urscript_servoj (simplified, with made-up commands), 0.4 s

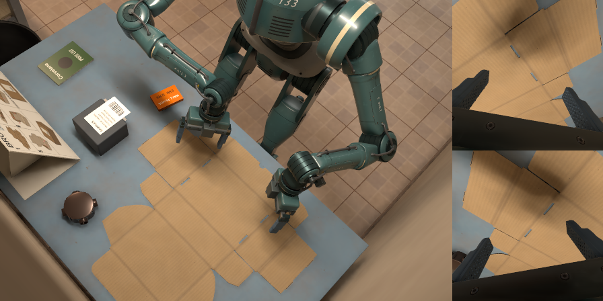R joints 73 6 -93 98 58 -90 51, 403 50 116, 25 -3 -97, -64 74 -19, 110. L joints 10 42 -5 117 44 -101 -26, 421 333 121, 26 -3 -97, 73 66 18, 110. Torso joints 433. Base. Camera 912 447 1359, -39 -23 -89, -66 75 9
right: servoj([1.2716, 0.1121, -1.6245, 1.7182, 1.0110, -1.5762, 0.8964])
right: rq_move(0)
left: servoj([0.1665, 0.7394, -0.0838, 2.0472, 0.7665, -1.7635, -0.4570])
left: rq_move(0)
set_torso([0.433])
set_base([0.000, 0.000, 0.0000])

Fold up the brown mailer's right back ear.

right: servoj([1.2410, 0.0794, -1.5078, 1.3435, 1.1085, -1.5084, 0.8232])
right: rq_move(46)
left: servoj([0.2897, 0.7021, -0.2574, 1.8707, 0.8485, -1.7015, -0.7555])
left: rq_move(14)
